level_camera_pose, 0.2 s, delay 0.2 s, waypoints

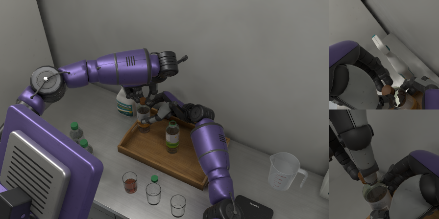R -102 1368 1298, -82 57 -1, -1 0 100, 54, tips 27 41 217, 42 121 219, 10 122 219, -18 75 98, -39 73 89. L -106 1261 1297, -1 100 0, 83 1 -56, 22, tips 27 -59 217, 42 -108 219, 11 -107 218, -17 -71 102, -38 -72 93. Camera 1491, 0 72 70, 100 0 0
R475842575418557499499500600054t500500500i500500500m500500500r500500500l500500500 L474815574499600500583501444022t500500500i500500500m500500500r500500500l500500500

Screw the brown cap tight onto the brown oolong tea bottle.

R475842575418557499499500600040t501524495i499488498m500490497l501499501 L474815574499600500581501442007t501486496i499508498m500506498r499499497l500499497
